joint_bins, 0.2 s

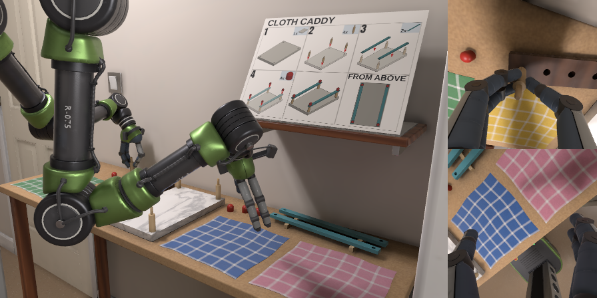R joints 50 -15 138 55 -106 98, 360 -370 172, 34 -6 -94, -61 -77 -17, 126, tips 0 -75 146, 12 74 147, -12 74 147. L joints 19 32 67 41 -102 88, 639 338 78, 0 0 -100, 17 -99 0, 6, tips 0 11 144, 12 -10 146, -12 -13 146. Torso joints 665. Base. Camera -332 -792 501, 79 56 -24, 58 -81 1

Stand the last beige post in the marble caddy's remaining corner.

128 128 128 128 128 128 255 128 128 128 128 128 128 128 128 128 128 128 139 130 120 135 0 128 128 128 128 128 128 128 128 128 128 128 128 128
